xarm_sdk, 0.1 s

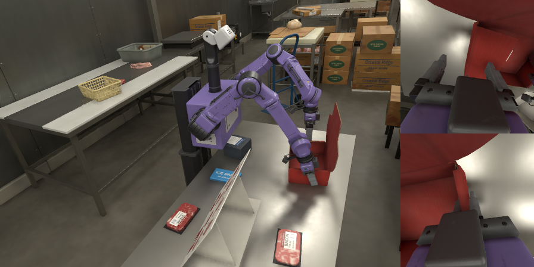R 549 -157 19, 34 3 -94, 12 -99 1, 13. L 496 92 123, 1 0 -100, 12 -99 0, 94. Base. Camera 571 -1236 883, -40 77 -49, 91 40 -12
right.set_servo_cartesian([548.8, -157.1, 18.9, 179.6, -19.8, 6.8])
right.set_gripper_position(119)
left.set_servo_cartesian([495.9, 92.1, 123.5, -179.9, -0.4, 7.1])
left.set_gripper_position(846)
base.move(0.0, 0.0, 0.0)

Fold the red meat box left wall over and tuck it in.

right.set_servo_cartesian([550.6, -156.0, 6.0, 179.6, -20.7, 6.7])
right.set_gripper_position(33)
left.set_servo_cartesian([501.6, 77.3, 90.3, -180.1, -3.7, 7.1])
left.set_gripper_position(850)
